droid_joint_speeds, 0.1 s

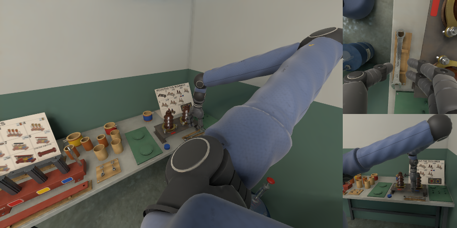R joints 54 132 -76 124 -63 10 122, 183 -792 97, 3 -1 -100, 83 -56 3, 29, tips 0 -26 177, 15 25 178, -15 25 178. Torso joints 615. Base. Head -68 32. Camera 82 -92 643, 32 -78 -53, -93 -38 0

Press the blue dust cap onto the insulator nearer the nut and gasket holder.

[-0.20, -0.25, 0.36, 0.28, -0.11, -0.03, -0.66, 0.65, 0.000, -0.013, -0.004, 0.000, 0.013, 0.000, 0.000, 0.013, 0.000, 0.000, 0.000, 0.000, 0.00, 0.00, 0.00]
